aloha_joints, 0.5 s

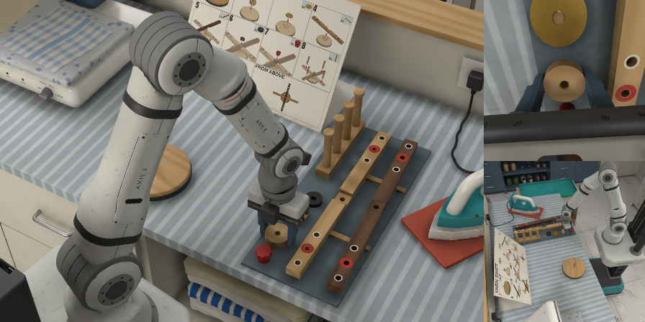R joints 16 20 133 0 26 -25, 418 -104 24, 0 0 -100, 15 -99 0, 51. Torso joints 510. Camera -427 -718 1261, 55 45 -70, 62 -78 -2
[0.284, 0.356, 2.327, -0.001, 0.456, -0.431, 0.46, 0.510]

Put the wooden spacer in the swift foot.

[0.258, 0.187, 2.289, -0.001, 0.664, -0.394, 0.37, 0.510]
